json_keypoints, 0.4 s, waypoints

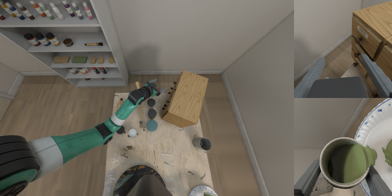R 252 -498 78, 87 -18 -47, -48 -3 -88, 71. L 535 200 271, 84 0 -54, 0 -100 0, 80. Base. Camera 240 39 851, 26 25 -93, 69 -72 0
{"right": {"points": [147.9, -475.9, 134.2, 273.5, -496.8, 118.1, 230.1, -499.2, 38.4]}, "left": {"points": [433.6, 199.8, 335.7, 534.6, 149.8, 270.9, 534.6, 249.8, 270.9]}, "base": [0.0, 0.0, 0.000]}

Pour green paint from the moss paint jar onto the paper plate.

{"right": {"points": [148.0, -476.3, 134.9, 271.9, -497.3, 115.8, 231.9, -499.6, 42.3]}, "left": {"points": [433.7, 199.6, 335.8, 534.7, 149.6, 270.9, 534.7, 249.6, 270.9]}}
